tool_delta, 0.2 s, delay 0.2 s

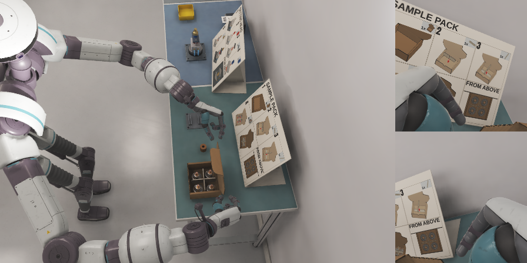R 119 1233 460, 2 61 79, 100 5 -6, 6, tips 21 39 153, 24 77 155, 9 54 92. L 87 1234 760, 17 60 -78, -97 -5 -25, 7, tips 21 -39 153, 24 -77 155, 8 -55 93. Base. Camera 1393, 0 84 54, 100 0 0

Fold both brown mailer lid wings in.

R504493516490500508501t500500501i500501500m500500500 L508504517510500490501t500500500i500500500m500500500 B500500500
